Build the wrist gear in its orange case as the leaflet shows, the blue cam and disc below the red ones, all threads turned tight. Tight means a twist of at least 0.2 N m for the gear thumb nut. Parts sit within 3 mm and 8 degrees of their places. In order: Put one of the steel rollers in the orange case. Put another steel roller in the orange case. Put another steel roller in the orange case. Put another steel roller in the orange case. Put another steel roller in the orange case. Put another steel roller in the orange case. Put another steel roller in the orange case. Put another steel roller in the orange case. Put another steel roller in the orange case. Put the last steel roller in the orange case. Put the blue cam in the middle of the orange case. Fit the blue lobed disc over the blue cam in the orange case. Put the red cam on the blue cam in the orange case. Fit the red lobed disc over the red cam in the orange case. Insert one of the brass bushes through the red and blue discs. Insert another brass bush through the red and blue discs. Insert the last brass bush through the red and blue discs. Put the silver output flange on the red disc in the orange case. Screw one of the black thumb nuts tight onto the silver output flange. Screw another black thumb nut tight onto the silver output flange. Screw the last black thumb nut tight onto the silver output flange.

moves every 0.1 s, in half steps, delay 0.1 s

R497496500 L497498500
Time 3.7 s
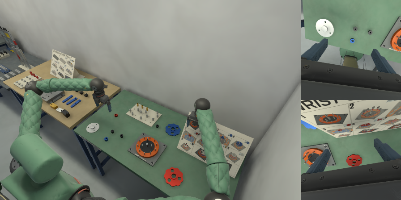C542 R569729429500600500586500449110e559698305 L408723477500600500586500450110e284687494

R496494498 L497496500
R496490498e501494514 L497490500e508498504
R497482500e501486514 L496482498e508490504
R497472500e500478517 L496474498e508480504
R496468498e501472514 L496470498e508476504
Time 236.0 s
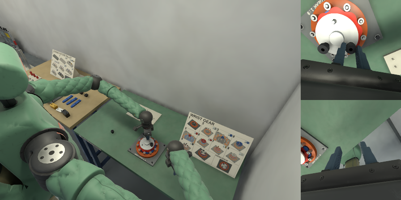C542 R525747371500600500541500409047e533642254 L487767444500600500492500600025e386692518

L496498499500608500500e532450507
L496498499500608500500
L496498499500608500500
L496498499500606500500
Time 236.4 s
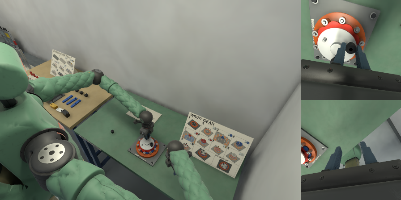C542 R525747371500600500541500409047e533642254 L487767444500600499564500577025e390682521

L496498499500608500500
L496498499500606500500
L496498499500608500500
L496498499500608500500
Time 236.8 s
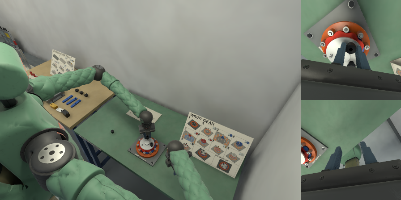C542 R525747371500600500541500409047e533642254 L487767444500600499600500510025e394674522

L496498499500608500500
L496498499500608500500e530462493
L496498499500606500500
L496498499501608498500
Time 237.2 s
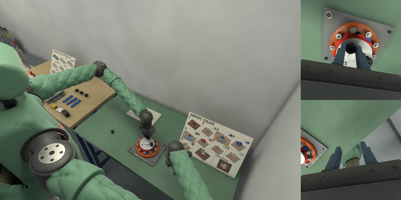C542 R525747371500600500541500409047e533642254 L487767444500600499578500437025e398666522

L496498499501606498500
L494498501500608500500
L494498501502606501500
L494498501502602501510
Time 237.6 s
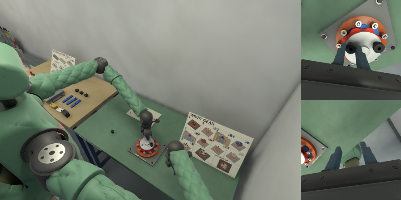C542 R525747370500600500541500409047e533642254 L487767443500600499512499401025e402658521

L494498501500572500509
L494498501500536500500
hold
hold
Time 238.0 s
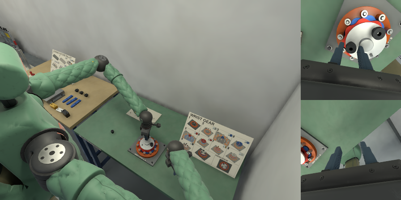C542 R525747371500600500541500409047e533642254 L486768444500600500469500405034e404654521

L498498499500500500500
hold
hold
hold
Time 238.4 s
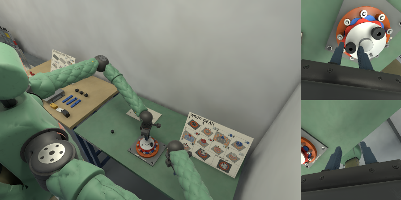C542 R525747371500600500541500409047e533642254 L486768443500600500469500405034e405654521

L497496500500458500500
L497496500500414500500e498526496
L496498502500394500500
L499498502500394500500
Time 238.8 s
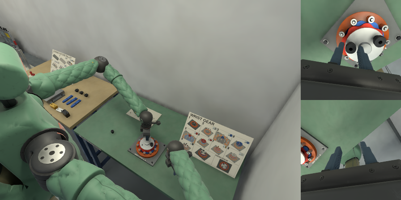C542 R525747371500600500541500409047e533642254 L487767443500600500507500400034e403656521

L497500500500394500500
L498496499501394498500
L496498499500394500500
L496498499500392500500
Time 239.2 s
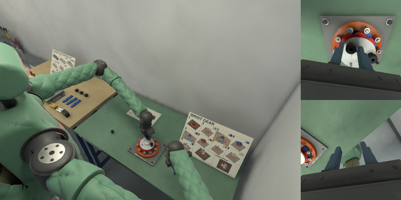C542 R525747371500600500541500409047e533642254 L487767444500600500575500434034e400663522

L497498500500392500500
L498496499500394500500e489538494
L497498500500394500500
L498498499501392498500
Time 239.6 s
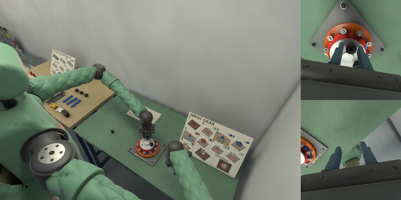C542 R525747371500600500541500409047e533642254 L487767444500600499600500505034e396671522

L496500499501392498500
L497498500500394500500
L497496500500394500500
L497498500500392500500e493540487
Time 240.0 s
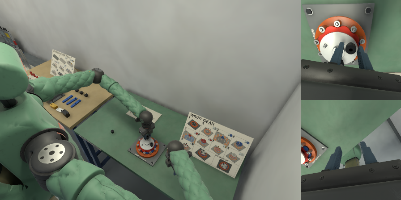C542 R525747371500600500541500409047e533642254 L487768444500600499568501574034e391680521

L496498499500392500500
L497498500500394500500
L497498498500392500500
L498496499503392500500
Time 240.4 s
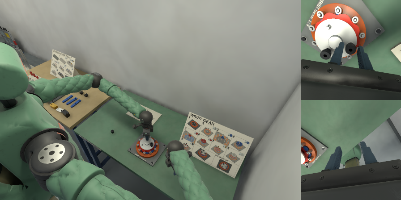C542 R525747371500600500541500409047e533642254 L486768444500600499496501600034e387689519

L498496499503396500500
L497498500500394500500
L497500500500392500500
L497498500500392500500
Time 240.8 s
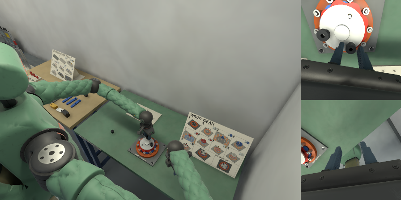C542 R525747371500600500541500409047e533642254 L486767444500600499428500569034e383699516

L497498498501394498500e491546473
L496498499500394500500
L497498500500394500500
L498498499500400500466
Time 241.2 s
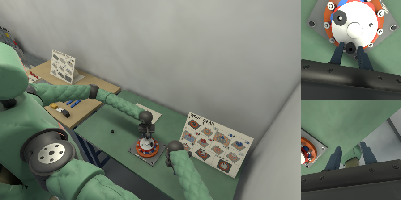C542 R525747371500600500541500409047e533642254 L486768444500600499400500499034e379709511

L498498499502430501500
L497498500502468501500
L496498502500490500500
hold
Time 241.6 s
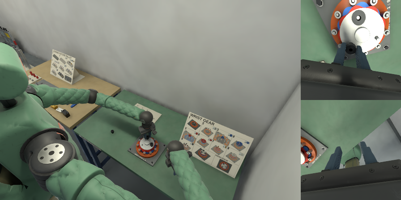C542 R525747371500600500541500409047e533642254 L487768444500600500410500457025e377717506

hold
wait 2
L497498500501544498500
L497498500501586498500
L496498502500608500500
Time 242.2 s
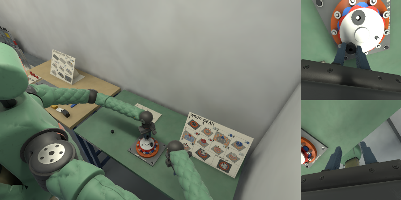C542 R525747371500600500541500409047e533642255 L487768444500600499406500466025e377716507

L496498502500608500500
L496498502503608500500e530442526
L496498502503608500500
L497498500500608500500
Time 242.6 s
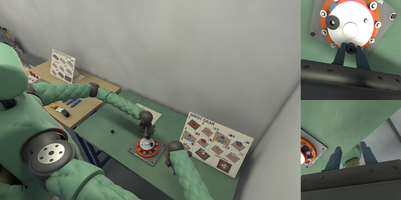C542 R525747371500600500541500409047e533642255 L487768443500600499409500542025e381705513

L497498500500608500500
L497498500501610498500
L497498500501606498500
L497498500500606500500
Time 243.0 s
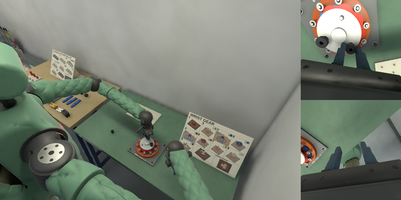C542 R525747371500600500541500409047e533642255 L486768444500600500465500594025e385694517

L497498500500608500500
L497498500500608500500e530452508
L497498500500606500500
L497498500500608500500
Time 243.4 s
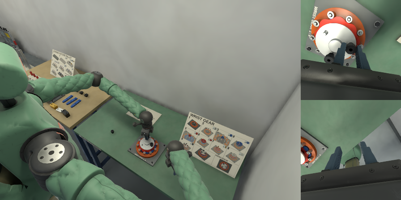C542 R525747371500600500541500409047e533642254 L486768444500600500539500592025e389685520

L497498500500608500500
L497498500500608500500
L496498499500606500500
L496498499500608500500
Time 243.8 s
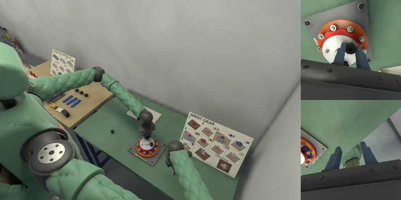C542 R525747371500600500541500409047e533642254 L487768444500600500592500538025e394676521

L496498499500606500500e528462496
L496498499500608500500
L496498499500608500500
L496498499500608500500
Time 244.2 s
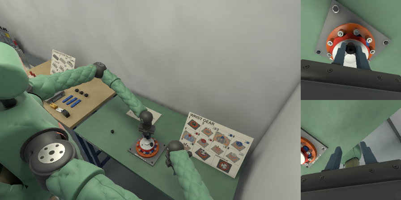C542 R525747371500600500541500409047e533642254 L487768444500600500593500463025e398667522

L496498499500608500500
L496498499500610500500
L494498501500606500500
L494498501500606500500e529466489
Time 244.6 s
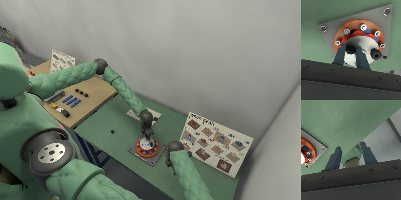C542 R525747371500600500541500409047e533642254 L487768444500600500539500408025e402660521

L494498501500602500510
L494498501502570501509
L494498501502536501500
L496498502500512500500
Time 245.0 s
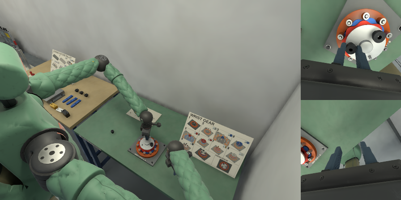C542 R525747370500600500541500409047e533642254 L487768443500600500473500404030e405653520

L497496500
hold
hold
hold
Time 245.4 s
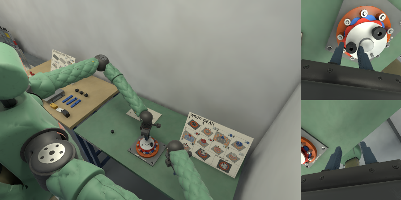C542 R525747371500600500541500409047e533642254 L486768444500600499468499405034e405653520

hold
hold
hold
L497496500500456500500
L497496500500414500500
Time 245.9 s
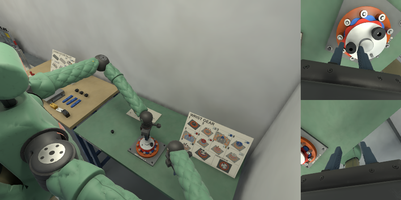C542 R525747371500600500541500409047e533642254 L486768444500600500468500405034e405653520

L497498500500394500500
L497498500501392498500
L497498500500392500500
L497498500500396500500
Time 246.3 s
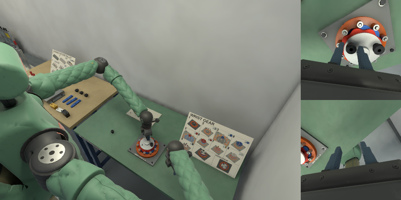C542 R525747371500600500541500409047e533642254 L487768444500600500536500407034e402659521

L496498499500394500500
L496498499501392498500
L497498500501392498500e492536494
L497498500500394500500
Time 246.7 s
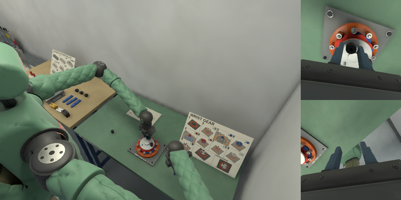C542 R525747371500600500541500409047e533642254 L486768444500600500591500458034e398667522

L498498499500392500500
L496498499500394500500
L497498500500394500500
L497498500501394498500
